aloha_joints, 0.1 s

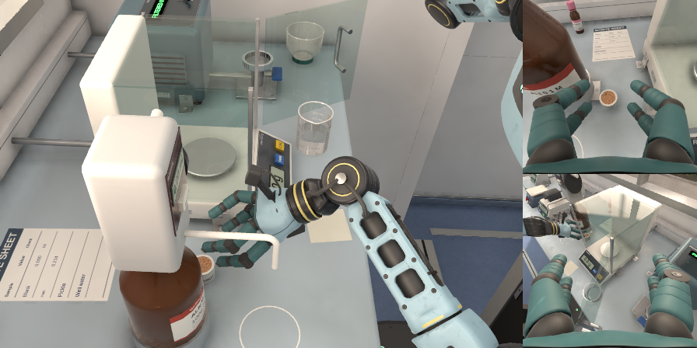R joints 2 58 41 118 -76 91 -115, 440 -343 1231, 55 62 -56, 74 -67 0, 112, tips 19 -66 131, 19 66 131, -19 66 131, -19 -66 131. L joints 26 20 -53 110 -14 -78 144, 563 64 974, 83 2 -56, -2 -100 -7, 53, tips 19 35 131, 19 -34 131, -19 -34 131, -19 35 131. Torso joints 771. Camera 496 521 1555, 1 -72 -70, -100 -4 2
[0.459, 0.350, -0.925, 1.920, -0.252, -1.353, 2.512, 0.48, 0.019, 0.035, 0.131, 0.019, -0.034, 0.131, -0.019, -0.034, 0.131, -0.019, 0.035, 0.131, 0.043, 1.005, 0.716, 2.059, -1.319, 1.586, -2.007, 1.00, 0.019, -0.066, 0.131, 0.019, 0.066, 0.131, -0.019, 0.066, 0.131, -0.019, -0.066, 0.131, 0.771]

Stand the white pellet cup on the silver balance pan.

[0.453, 0.324, -0.933, 1.836, -0.293, -1.320, 2.558, 0.48, 0.019, 0.035, 0.131, 0.019, -0.034, 0.131, -0.019, -0.034, 0.131, -0.019, 0.034, 0.131, 0.043, 1.004, 0.716, 2.060, -1.319, 1.586, -2.008, 1.00, 0.019, -0.066, 0.131, 0.019, 0.066, 0.131, -0.019, 0.066, 0.131, -0.019, -0.066, 0.131, 0.771]
